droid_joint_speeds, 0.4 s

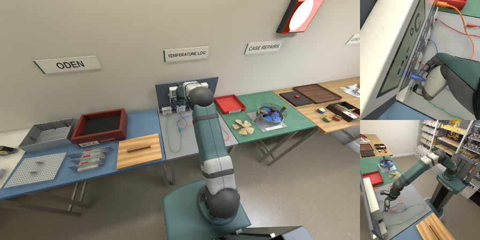R joints 3 51 74 31 109, 781 -14 142, 54 54 -64, -2 -76 -65, 2, tips 17 34 107, 18 55 110, 6 45 63. Torso joints 703. Base. Camera 15 152 794, 65 -18 -74, -26 -97 0

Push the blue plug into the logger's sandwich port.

[0.00, 0.06, -0.12, 0.06, 0.00, 1.00, 0.000, 0.000, 0.000, 0.000, 0.000, 0.000, 0.000, 0.000, 0.000, 0.000, 0.000, 0.000, 0.000]
